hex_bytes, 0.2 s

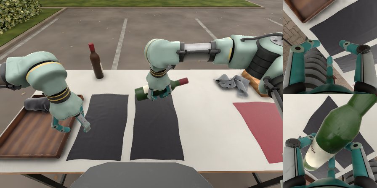R 75 429 430, 9 97 23, 24 21 -95, 42, tips 0 -44 146, 11 18 142, -14 18 143. L -233 427 266, 1 100 0, 0 0 100, 59, tips 0 37 146, 33 -19 146, -32 -19 147. Base. Head 0 45. Camera 1396, 0 71 70, 100 0 0

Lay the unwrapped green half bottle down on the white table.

7A198E84E7487518E4CEB80080080080080080080080080080080080080080080095C800800800800800800800800800800800800800800
